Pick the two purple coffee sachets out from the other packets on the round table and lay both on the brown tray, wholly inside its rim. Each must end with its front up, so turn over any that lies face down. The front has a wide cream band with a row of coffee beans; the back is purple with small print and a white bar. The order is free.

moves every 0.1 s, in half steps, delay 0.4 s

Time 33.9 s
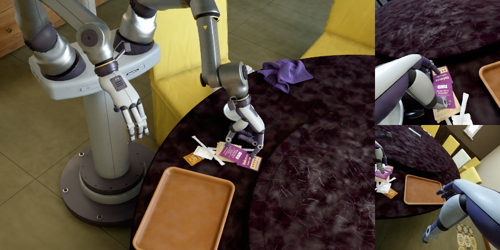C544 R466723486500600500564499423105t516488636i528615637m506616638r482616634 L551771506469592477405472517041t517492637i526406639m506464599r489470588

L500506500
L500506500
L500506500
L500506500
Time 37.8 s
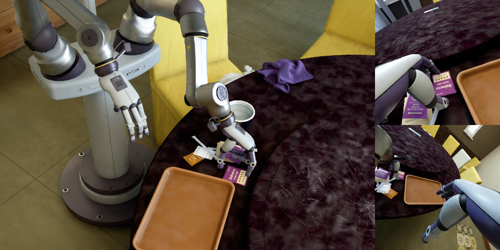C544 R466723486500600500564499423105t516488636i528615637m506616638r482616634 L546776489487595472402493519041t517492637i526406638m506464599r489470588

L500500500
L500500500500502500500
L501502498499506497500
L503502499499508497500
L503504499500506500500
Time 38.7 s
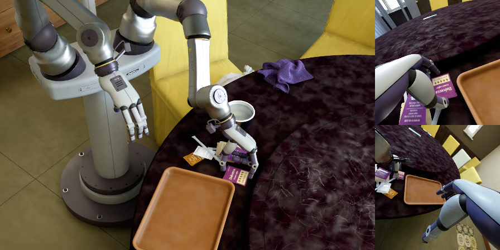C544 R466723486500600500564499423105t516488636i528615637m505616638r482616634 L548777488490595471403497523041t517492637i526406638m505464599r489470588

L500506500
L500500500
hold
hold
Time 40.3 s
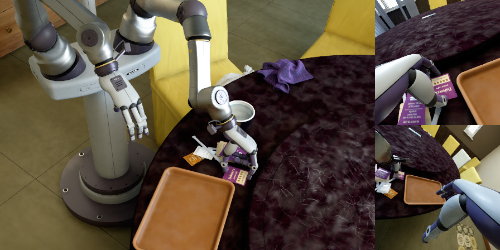C544 R466723486500600500564499423105t516488636i528615637m506616638r482616634 L548778487489595471403496524030t517485637i526412638m506464599r489470588

Lt500492499m500502495r500501495
Lm500502495r500501495
Lm500502495r500501495
Lm500502495r500501495
Lm500501495r500501495
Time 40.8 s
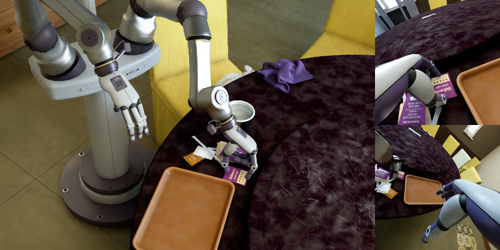C544 R466723486500600500564499423105t516488636i528615637m506616638r482616634 L548778488489595471403496524026t517483637i526415638m506465595r489471584

Lm500501495r500501495
L501500504m500501495r500500495
L502496507m500501495r500500496
L502492507
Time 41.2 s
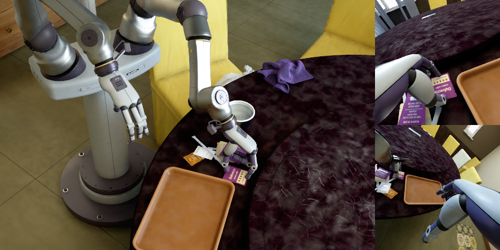C544 R466723486500600500564499423105t516488636i528615637m505616638r482616634 L548778488489595471403496524025t516483637i526415638m505468590r489472579

L499490502m500499497r500500498
L500488500m500499498
L500490500m500499498
hold
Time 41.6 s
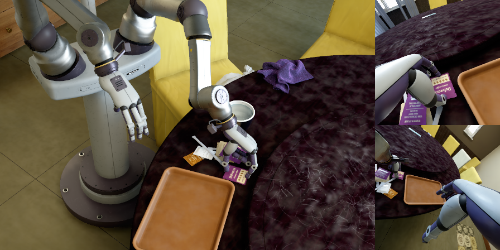C544 R466723486500600500564499423105t516488636i528615637m506616638r482616634 L548778488489595471403496524025t516483637i526415638m506469583r489473573

hold
hold
L500496500
L500492500
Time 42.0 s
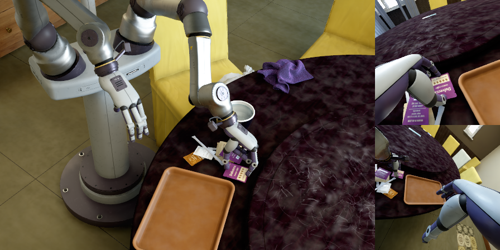C544 R466723486500600500564499423105t516488636i528615637m505616638r482616634 L548775489489595471403495524025t516483637i526415638m505468579r489473570

L500484500
L500480500
hold
hold
hold
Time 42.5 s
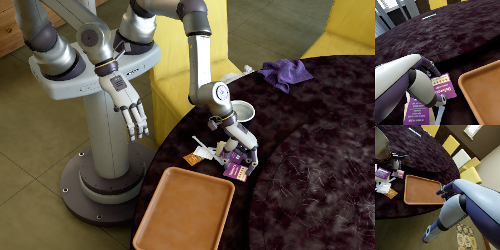C544 R466723486500600500564499423105t516488636i528615637m506616638r482616634 L548774489489595472403495524025t516483637i526415638m505468578r489473570

hold
hold
R474500489 L486490487
R449500476 L469482473
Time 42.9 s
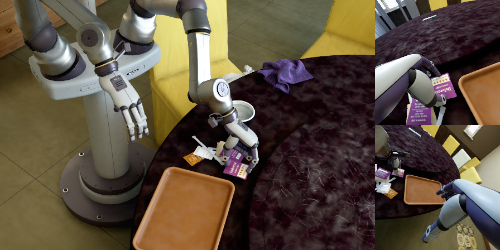C544 R466723486500600500564499423105t516488636i528615637m506616638r482616634 L548772489489595472403495524025t516483637i526415638m506468578r489473570

R438500470 L457484466
R440500473 L455490465
R440500473 L443494457
R440500473 L434500452
R440500471 L432504451
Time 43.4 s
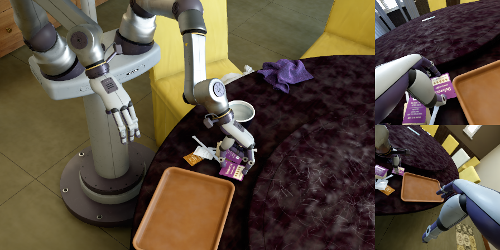C544 R458723482500600500564499423105t516488636i528615637m506616638r482616634 L544770485488595472403495524025t516483637i526415638m505468578r489473570

R446500473 L440508458
R467500485 L455520470
R489498496 L471528479
L486528487
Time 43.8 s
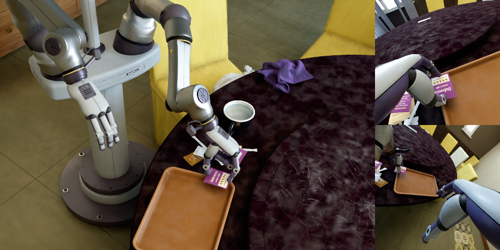C544 R445723476500600500564499423105t516488636i528615637m505616638r482616634 L530769475488595472403495524025t516483637i526415638m506468578r489473570

R500500500 L490524492
L497518497
L500514500i499509499
L502508501t501495500i500505500m500500505r500499504
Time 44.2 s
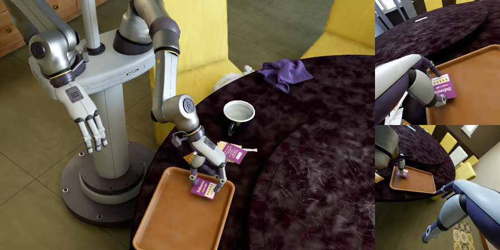C544 R439723474500600500564499423105t516488636i528615637m506616638r482616634 L522772470488595472403495524025t516483637i526415638m506468578r489473570

Lt501502500i500497500m500498513r500499510
Lt501507500i501492500m500497512r500498514
Lt501508500i501491500m500497510r500498512
Li501492500m500497509r500498508
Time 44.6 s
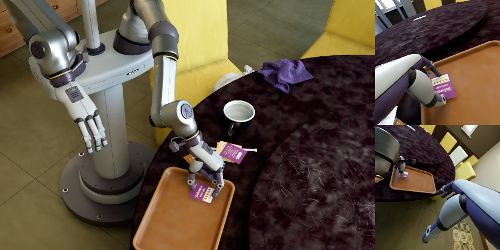C544 R439723474500600500564499423105t516488636i528615637m506616638r482616634 L521777469488595472403495524025t516483637i525416638m506468579r489473570

Lt500502500
Lr500499502
Lt499502500i500497500
L500496500t500502500
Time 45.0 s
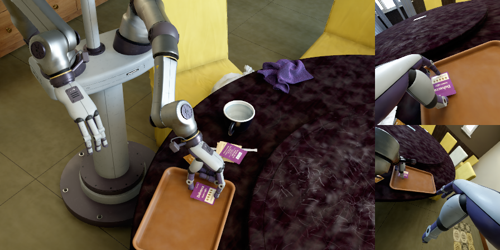C544 R439723474500600500564500423105t516488636i528615637m506616638r482616634 L521777469488595471403495524035t517489637i526409638m505465592r489471584

L500492500
L500484500i500501500
L500480500i500502500
L500486500
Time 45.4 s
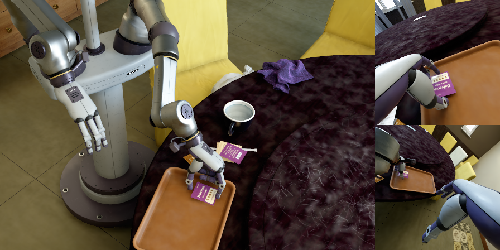C544 R439723474500600500564500423105t516488636i528615637m506616638r482616634 L521777469488595472403495524042t516492637i527404638m505464598r489469588

hold
hold
L513468517503502499500t500497500i500503500
L526438534509506499500t500496500i500504500m500500499r500500499
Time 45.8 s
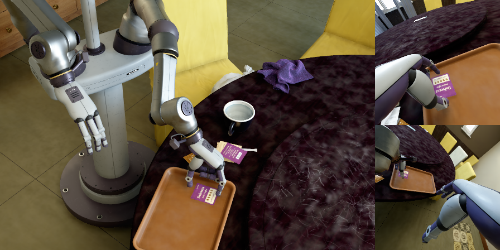C544 R439723474500600500564500423105t516488636i528615637m506616638r482616634 L521774469488595471403495524042t517493637i527404638m506464598r489469588

L539442552513508498500t500498500i500502500m500500501r500501500
L544472562518510498500t500497500i500504500m500501500
L551486568518512496500t499500500i500500501m500500501r500500501
L552494571520514496500i500499500
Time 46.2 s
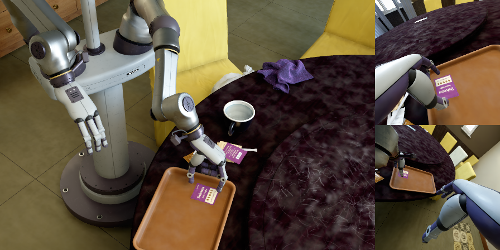C544 R439723474500600500564500423105t516488636i528615637m505616638r482616634 L523769471489596473403496525040t517491637i526406638m506464598r489469588

L554500571522514497500t500501500
L552504571522512497500
L546510564516510497500
L541518554511508498500
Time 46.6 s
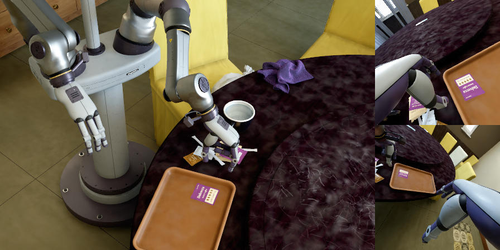C544 R439723474500600500564499423105t516488636i528615637m505616638r482616634 L533763486489599487405494532036t516489637i526409639m506464599r489470588

L535532546509504499500
L527540539506502500500
L516528522503502499500
L504510506
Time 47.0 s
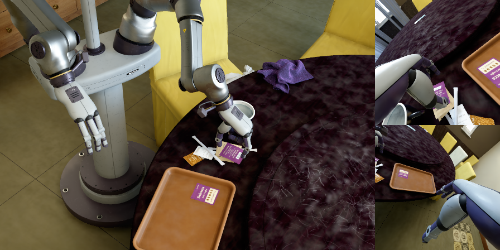C544 R439723474500600500564499423105t516488636i528615637m505616638r482616634 L544764501491600501408492539038t516490637i526408638m506464599r489469589

L500502500500500500500
L500500500
hold
L498500499
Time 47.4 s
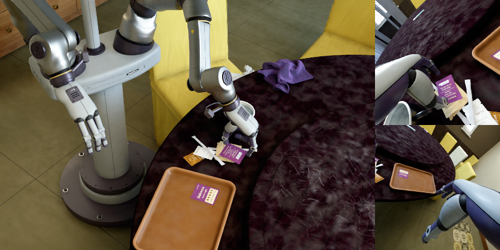C544 R439723474500600500564499423105t516488636i528615637m505616638r482616634 L549771508492600505409491541038t516490637i526408638m505464599r489469589

L499504497
L501508498
L500512500
L500512500
L501510498
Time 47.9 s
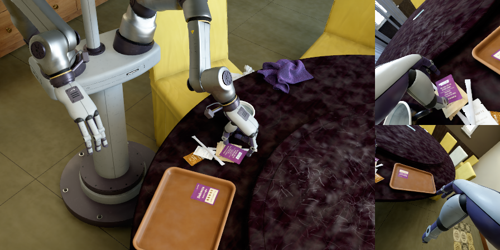C544 R439723474500600500564500423105t516488636i528615637m506616638r482616634 L549771508492600505409491541038t516490637i526408638m505464599r489469589

L501508498
L500506500
L500506500
L500506500
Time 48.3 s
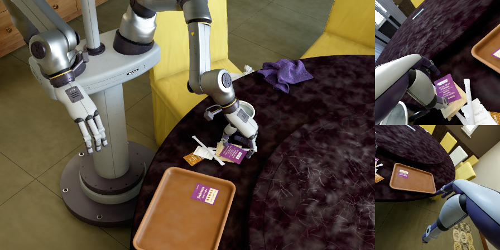C544 R439723474500600500564500423105t516488636i528615637m505616638r482616634 L549773508492600505409491541038t516490637i526408638m506464599r489469589

L500506500
L500506500
L500506500
L500504500
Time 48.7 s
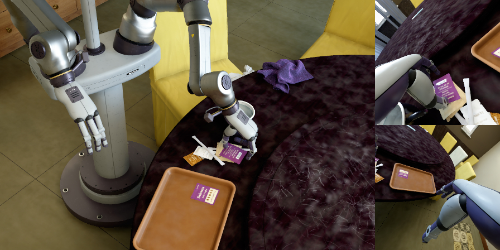C544 R439723474500600500564500423105t516488636i528615637m506616638r482616634 L549774507492600505409491541038t516490637i526408638m505464599r489469589

L500506500
L500506500
L500500500
hold
